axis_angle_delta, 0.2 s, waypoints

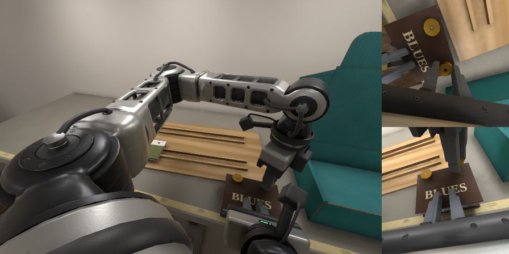R 303 159 57, 63 53 -56, 64 -77 -1, 16. L 378 174 73, 0 0 -100, 99 15 0, 25. Base. Head 57 34. Camera 88 74 391, 45 69 -56, 84 -55 0

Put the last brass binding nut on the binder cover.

right position: 0.0 -0.1 -0.5; rotation: -0.67 0.74 -0.01 0.9
left position: 0.1 0.0 -0.6; gripper: 2.1
base: 0.0 0.0 0.0
